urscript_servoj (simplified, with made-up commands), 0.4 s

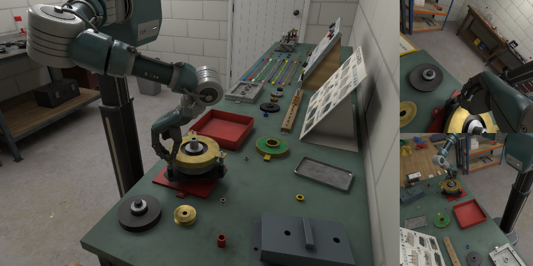R joints 83 64 -106 97 99 -102 -155, 380 -344 120, 0 0 -100, -99 -16 0, 8, tips 15 35 125, 24 61 125, 6 56 125, -10 43 56, -22 42 51. Torso joints 823. Base. Camera 713 -848 534, -37 78 -51, 91 42 -2
servoj([1.4516, 1.1197, -1.8549, 1.7002, 1.7337, -1.7769, -2.7135])
rq_move(233)
set_thumb([0.015, 0.035, 0.125])
set_index([0.024, 0.061, 0.125])
set_middle([0.006, 0.056, 0.125])
set_ring([-0.010, 0.043, 0.056])
set_little([-0.022, 0.042, 0.051])
set_torso([0.823])
set_base([0.000, 0.000, 0.0000])

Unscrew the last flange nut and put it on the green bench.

servoj([1.4289, 1.1524, -1.8148, 1.6435, 1.8505, -1.7368, -2.5386])
rq_move(192)
set_thumb([0.015, 0.027, 0.124])
set_index([0.024, 0.067, 0.125])
set_middle([0.006, 0.065, 0.125])
set_ring([-0.010, 0.042, 0.060])
set_little([-0.022, 0.041, 0.054])
set_base([0.000, 0.000, 0.0002])
